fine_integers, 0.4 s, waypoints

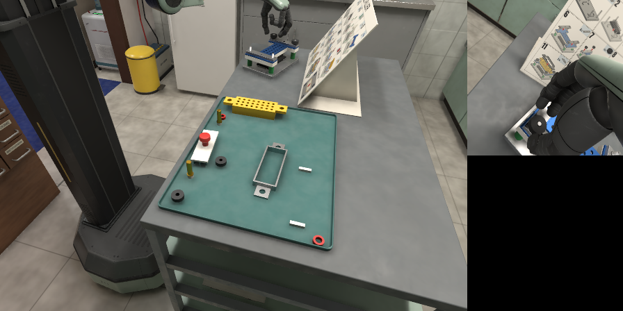R 465 535 981, 0 0 -100, 100 0 0, 38, tips 20 28 149, 31 85 150, 8 85 150, -13 48 80. Camera 704 -603 1370, -24 69 -68, 94 34 1
46510,53543,98101,22193,22229,-47,3808,1975,2758,14896,3116,8483,14974,804,8467,14981,-1343,4796,8014

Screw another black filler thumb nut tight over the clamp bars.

46485,53580,96977,22205,22221,-76,3848,1984,2723,14902,3113,8490,14971,801,8474,14978,-1345,4796,8025
